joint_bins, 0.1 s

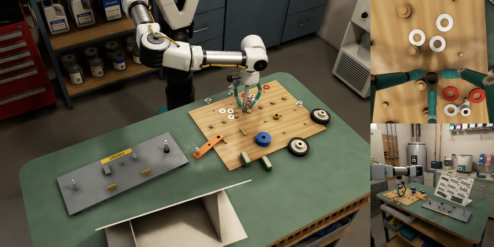R joints 85 14 -96 84 -96 82 111, 490 76 26, 0 0 -100, -77 64 0, 32, tips 0 -22 199, 19 11 200, -19 11 200. Torso joints 390. Base. Camera 1349 -593 1066, -62 28 -73, 44 90 -2

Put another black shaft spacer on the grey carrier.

128 128 128 128 128 128 128 46 128 128 128 128 128 128 128 128 128 128 128 128 128
